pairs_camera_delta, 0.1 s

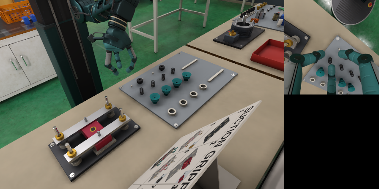R -80 -99 697, 6 75 66, 64 -53 55, 36, tips 0 -26 152, 23 13 152, -23 13 152. Base. Camera 1350, -6 -75 -66

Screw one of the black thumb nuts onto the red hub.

position x=+10 y=-4 z=+9 rotation rx=-0.1 ry=-1.6 rz=-1.4 grip=-1 thumb thumb_x=+0 thumb_y=+0 thumb_z=+0 index index_x=+0 index_y=+0 index_z=+0 middle middle_x=+0 middle_y=+0 middle_z=+0 | base forward=+0 left=+0 turn_left=+0.0
